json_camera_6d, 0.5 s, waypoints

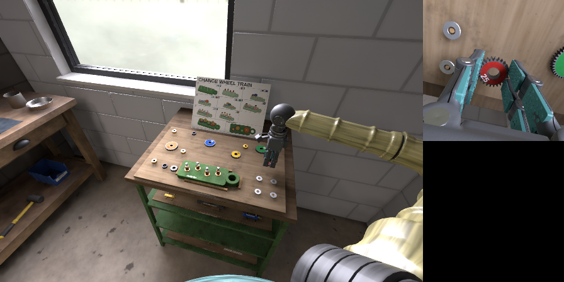R 260 84 834, 0 77 64, 27 -62 74, 36. Base. Head -29 40. Camera 674, 0 -77 -64
{"arm": {"position": [0.260, 0.084, 0.834], "rotation": [-0.962, -0.179, 0.208, 0.274, -0.616, 0.738], "gripper": 0.036}, "base": [0.000, 0.000, 0.000], "head": [-0.513, 0.695]}

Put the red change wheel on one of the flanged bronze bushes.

{"arm": {"position": [0.173, 0.054, 0.803], "rotation": [-0.962, -0.176, 0.210, 0.274, -0.616, 0.739], "gripper": 0.000}, "base": [0.000, 0.000, -0.001], "head": [-0.512, 0.694]}
